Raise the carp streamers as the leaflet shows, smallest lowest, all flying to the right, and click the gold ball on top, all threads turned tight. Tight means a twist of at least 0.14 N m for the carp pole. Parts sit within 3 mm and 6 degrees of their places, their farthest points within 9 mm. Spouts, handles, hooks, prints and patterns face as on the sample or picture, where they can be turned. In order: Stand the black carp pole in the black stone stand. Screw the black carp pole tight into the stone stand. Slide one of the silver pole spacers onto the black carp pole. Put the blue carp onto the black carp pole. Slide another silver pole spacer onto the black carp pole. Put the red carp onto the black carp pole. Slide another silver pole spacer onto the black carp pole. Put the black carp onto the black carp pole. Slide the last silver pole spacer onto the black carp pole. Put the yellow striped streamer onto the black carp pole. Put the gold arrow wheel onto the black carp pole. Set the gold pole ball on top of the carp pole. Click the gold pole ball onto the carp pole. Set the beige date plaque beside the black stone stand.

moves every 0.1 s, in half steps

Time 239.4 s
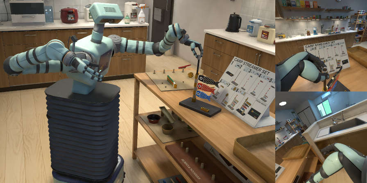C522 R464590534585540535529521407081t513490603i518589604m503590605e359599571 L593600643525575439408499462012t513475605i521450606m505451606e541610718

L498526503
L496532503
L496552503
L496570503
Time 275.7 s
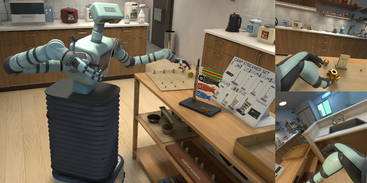C522 R464590535585540535529521406081t513490603i518589604m503590605e359599570 L602659767549561438421500438044t512489604i520433606m506433605e490652775

L501502494
L507510488502500501500
L516520479502502501500
L520526472
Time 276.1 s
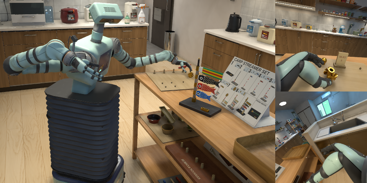C522 R464590535585540535529521406081t513490603i518589604m503590605e359599570 L604663763548562438421500439044t512489604i520433606m506433605e492653773

L518522476500502500500
L512516482500502500500
L510510487
L506508490
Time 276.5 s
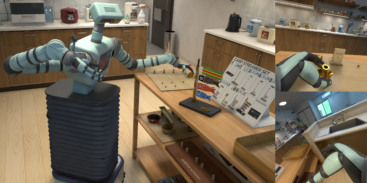C522 R464590535585540535529521406081t513490603i518589604m503590605e359599570 L607667759547562437420500440044t512489604i520433606m506433605e495655770

L503502495
L501498498
hold
Lt501496500i500503500m500503500
Lt501494500i500505500m500505500
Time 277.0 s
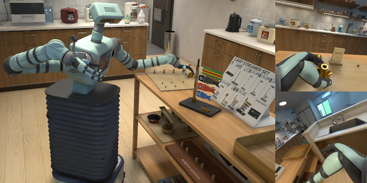C522 R464590535585540535529521406081t513490603i518589604m503590605e359599570 L608667759547562437420500440043t512489604i520433606m506433606e496655769

Li500505500m500505500
Lt500495500i500506500m500505500
Lt500496500i500506500m500506500
Lt500496500i500507500m500506500
